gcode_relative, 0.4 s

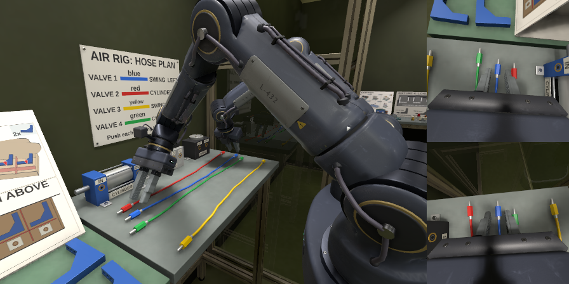R 539 -300 47, -1 -57 -82, -100 2 0, 28. L 550 216 48, 1 58 -82, 100 -1 0, 28. Base. Camera 140 531 320, 50 -83 -26, -85 -52 1

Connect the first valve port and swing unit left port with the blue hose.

T1 G91 G1 X0.9 Y-11.9 Z-25.3 A-0.1 B0.2 C-0.1 S28.0
T2 G91 G1 X0.6 Y12.9 Z-26.4
